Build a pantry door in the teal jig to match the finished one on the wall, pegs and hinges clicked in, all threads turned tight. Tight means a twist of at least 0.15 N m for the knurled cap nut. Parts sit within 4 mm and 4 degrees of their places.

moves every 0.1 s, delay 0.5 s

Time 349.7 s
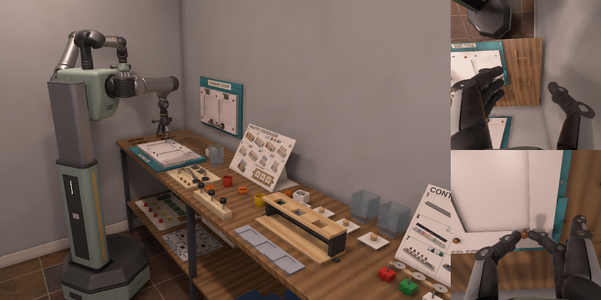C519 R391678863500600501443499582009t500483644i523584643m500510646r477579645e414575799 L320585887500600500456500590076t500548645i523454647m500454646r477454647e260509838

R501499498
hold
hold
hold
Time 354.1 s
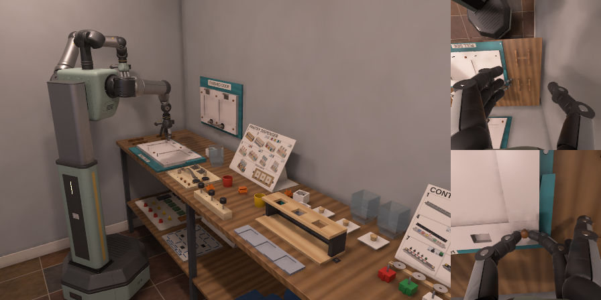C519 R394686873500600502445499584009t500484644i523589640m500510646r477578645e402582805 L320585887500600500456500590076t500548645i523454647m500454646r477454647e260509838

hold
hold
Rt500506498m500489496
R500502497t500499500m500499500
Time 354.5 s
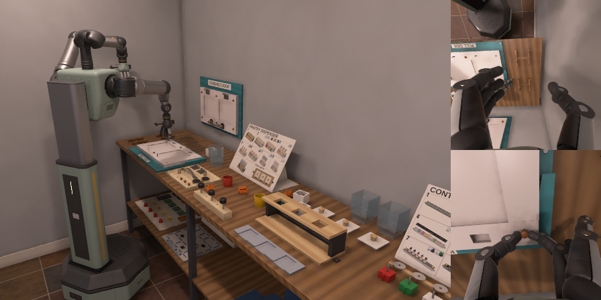C519 R394686873500600502445498584008t500484644i523589640m500510646r477578645e402582805 L320585887500600500456500590076t500548645i523454647m500454646r477454647e260509838

Rm500501500
Rt500499500
R499500498t500499500m500500499
Ri500501499m500501500r500502499
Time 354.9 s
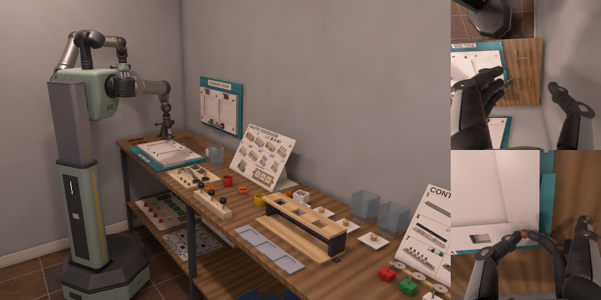C519 R394686873500600502445498584008t500484644i523589640m500510646r477578645e402583805 L320585887500600500456500590076t500548645i523454647m500454646r477454647e260509838

Rt500496500m500503500
hold
Rt500496500
hold
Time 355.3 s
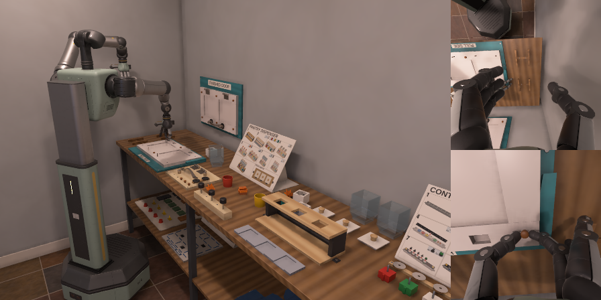C519 R394687873500600502445499584011t500483644i523589640m500512646r477578645e402583805 L320585887500600500456500590076t500548645i523454647m500454646r477454647e260509838

R501495497t500497500
R501486496499500500500
R501484497t500500501i500509494m500503500r500509496
R500491499499500500500t500501501i500508495r500513493
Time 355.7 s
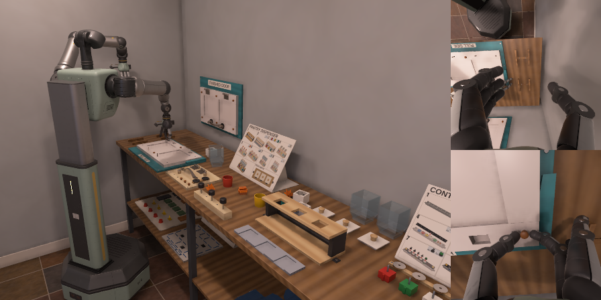C519 R394687873500600502445499584016t500480644i523586642m500514646r477579644e402583805 L320585887500600500456500590076t500548645i523454647m500454646r477454647e260509838

Rt500502501i500513490m500503500r500514492
Ri500508493r500513491
R500499498i500509493r500511492
Rt500502500i500506495m500497500r500509493
Rt500505500m500496500
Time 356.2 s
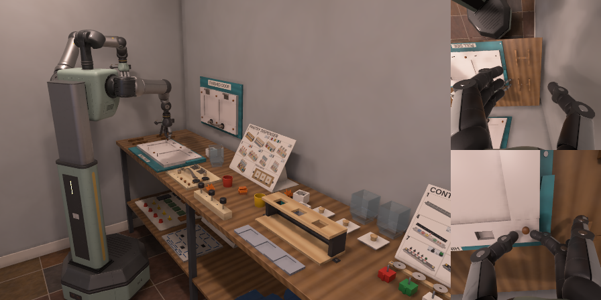C519 R395682873500600501445500584020t500478644i523589640m500516646r477584642e403580805 L320585887500600500456500590076t500548645i523454647m500454646r477454647e260509838

Rr500502498
Rt500504500m500496500
Rt500505500m500496500
Rm500496500
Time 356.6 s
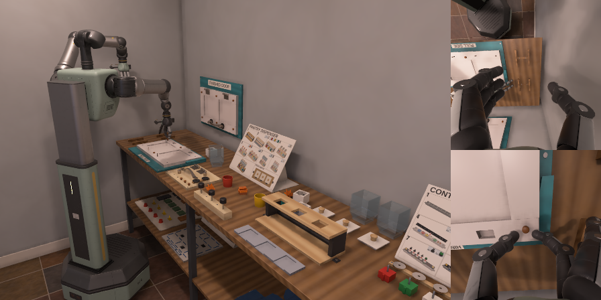C519 R395682873500600500445500584021t500480645i523600632m500518646r477599632e402580805 L320585887500600500456500590076t500548645i523454647m500454646r477454647e260509838

Rt500504500m500496500
Rt500505500m500496500
Rm500496500
Rt500504500m500496500
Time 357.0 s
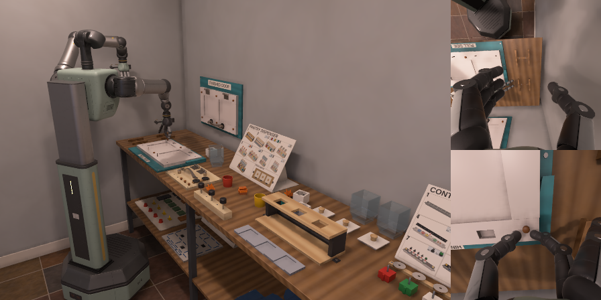C519 R395682873500600500445500584013t500484645i523603629m500514646r477601630e402580805 L320585887500600500456500590076t500548645i523454647m500454646r477454647e260509838

Rt500505500m500495500
Rt500505498m500493497r500502498
R499502498t500518490i500497502m500473483r500499500
R499506499t500525485i500493506m500464474r500495504
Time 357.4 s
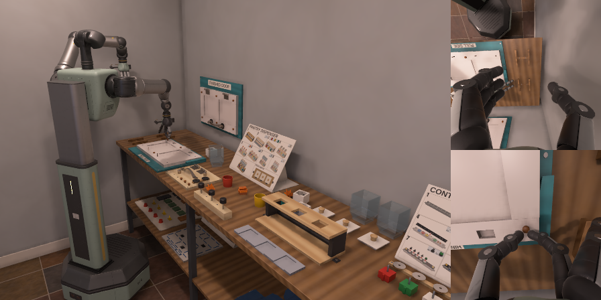C519 R395682873500600500445500584004t500488645i523603629m500510646r477600631e402580805 L320585887500600500456500590076t500548645i523454647m500454646r477454647e260509838

R499509499t500519490m500472483r500490507
R500511498t500511495i500494505m500482491r500490507
R500514497t500507497i500494505m500489495
R500517496t500508496i500494505m500488495r500503498
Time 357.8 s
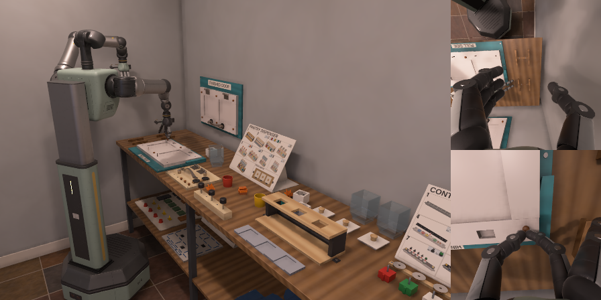C519 R395682873500600500445500584000t500492645i523603629m500506646r477600631e402580805 L320585887500600500456500590076t500548645i523454647m500454646r477454647e260509838

R500517496t500510496i500498501m500487495r500509494
Rt500512495i500502498m500485494r500511492
R500509496i500505496m500485494r500509493
R500503496t500514494i500507495m500483493
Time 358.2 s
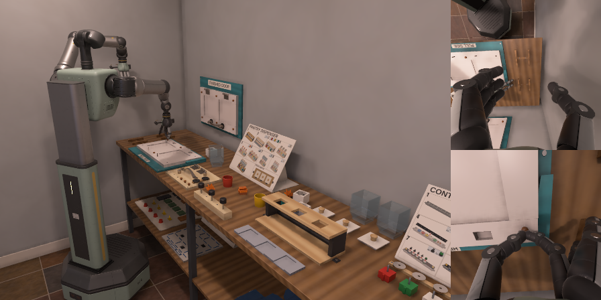C519 R394684874500600501445500584000t500493644i523596635m500504645r477588641e401582805 L319585887500600500456500590076t500548645i523454647m500454646r477454647e260509838

R500501496m500482492
R499501496t500515493m500480490r500505496
Rm500479489
Rt500516492m500478488
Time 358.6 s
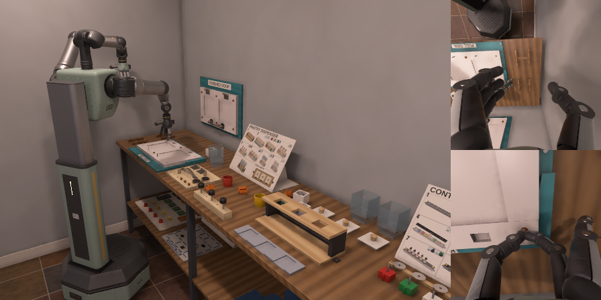C519 R394686874500600501445500584000t500492644i523590639m500503644r477591638e399583806 L319585887500600500456500590076t500548645i523454647m500454646r477454647e261509838

Rt500517491m500477487
R499495497t500514493m500480489r500503498
R500484495t500503497i500503497m500494496e504488501
R503478488t500489500i500504496m500511500r500509492
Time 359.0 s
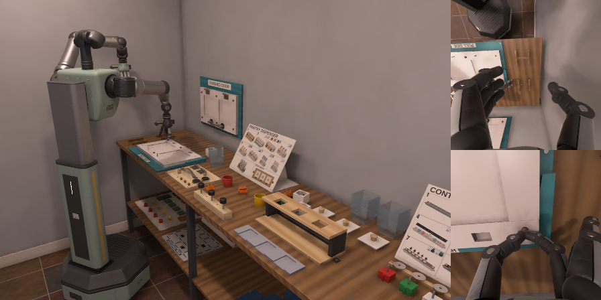C519 R395685873500600500445500584000t500492644i523596635m500504645r477592638e401582805 L320586888500600500456500590076t500548645i523454647m500454646r477454647e260509838

R506480474t500485501m500517501r500507494
R509487460500499500500i500508493r500507494
R512494452500498500500r500506495
R514498448500497500500i500507494r500507494
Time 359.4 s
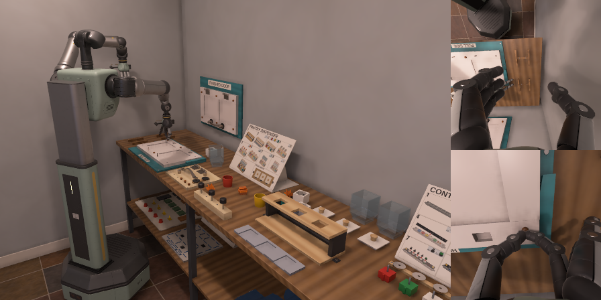C519 R394685873500600500445500584000t500493644i523597635m500504645r477593638e401582805 L320585887500600500456500590076t500548645i523454647m500454646r477454647e260509838

R513499448i500502498r500504496e536496465
R512499448500498501500r500502498e533496464
R512500447499498500500e529495462
R512500447499497500500
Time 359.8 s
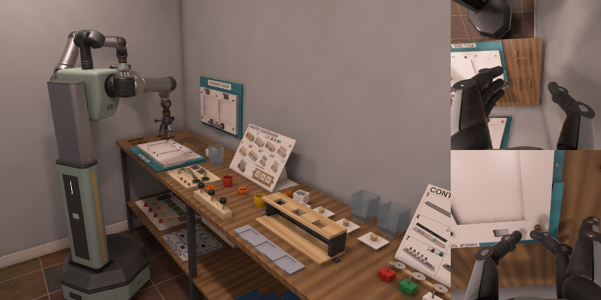C519 R397677864501600500445500583018t500482645i523597634m500517646r477597634e415575798 L319585887500600500456500590076t500548645i523454647m500454646r477454647e260508838

R512499447
R512500448500498500500
R513500448500498500500
R512500448499498500500
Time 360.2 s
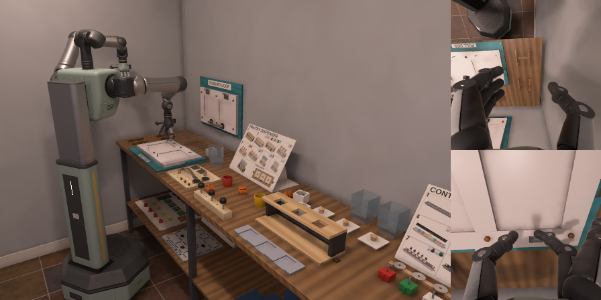C519 R403677841500600501442500581026t500478645i523603629m500521646r477602629e432573781 L320585887500600500456500590076t500548645i523454647m500454646r477454647e260509838

R512499448499498500500e514497454
R512499448500497500500e511497451
R512499448
R512500448500498500500
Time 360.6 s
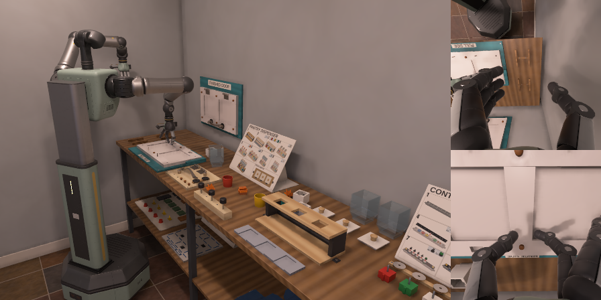C519 R409677816501600501439500579026t500477645i523603629m500521646r477603629e446572757 L320585887500600500456500590076t500548645i523454647m500454646r477454647e260509838

R512500448499498500500
R512500448499498500500
R513499449500497500500
R512499449
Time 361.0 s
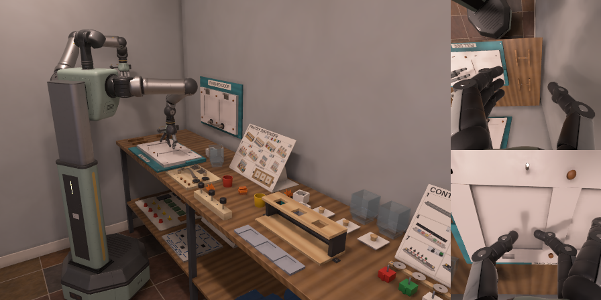C519 R415677793500600501436500577026t500477645i523603629m500521646r477603629e451571735 L320585887500600500456500590076t500548645i523454647m500454646r477454647e260508838

R512499449500498499500
R512499449500498499500e472503439
R512499449500498500500e466503440
R512500448500498500500e461502444
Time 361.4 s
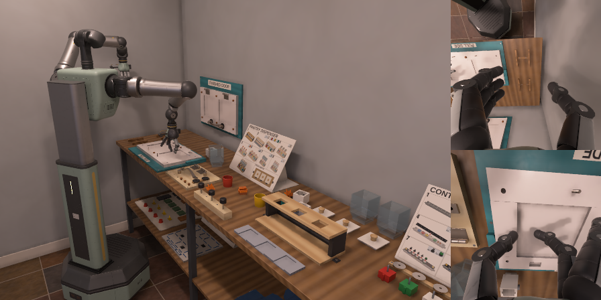C519 R420677770500600500434500575026t500477645i523603629m500521646r477603629e449572707 L320585887500600500456500590076t500548645i523454647m500454646r477454647e260508838

R512500448500498499500e458498450
R512500449499498499500e459497457
R513499449500497500500e457495463
R512500449500497500500e458494468
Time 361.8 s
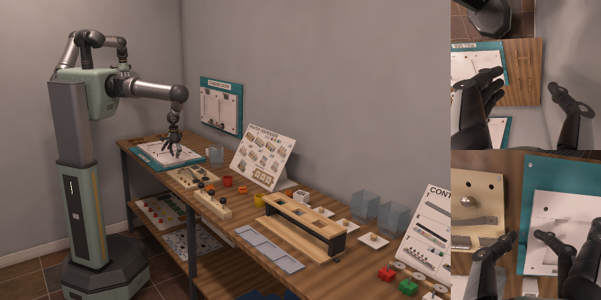C519 R425677751500600501431500573026t500477645i523603629m500521646r477603629e440573686 L320585887500600500456500590076t500548645i523454647m500454646r477454647e261509838

R512500449500498499500e460491474
R511501453499498499500e468493481
R510503459
R507506470500499500500
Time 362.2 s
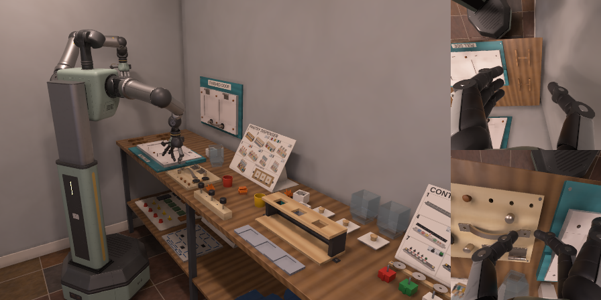C519 R432677725500600501429500570026t500477645i523603629m500521646r477603629e417572658 L320585887500600500456500590076t500548645i523454647m500454646r477454647e261509838

R504510483500499500500
R501510494
hold
hold
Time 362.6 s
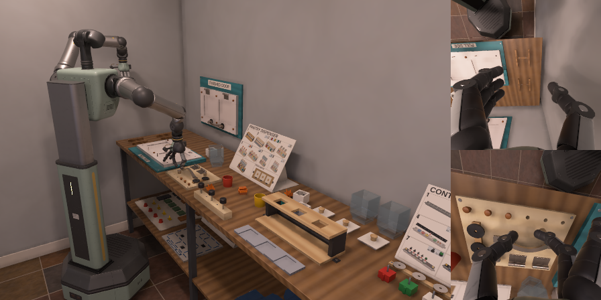C519 R437678704500600500426500568026t500477645i523603629m500521646r477603629e402569649 L320585887500600500456500590076t500548645i523454647m500454646r477454647e261509838

hold
hold
hold
hold
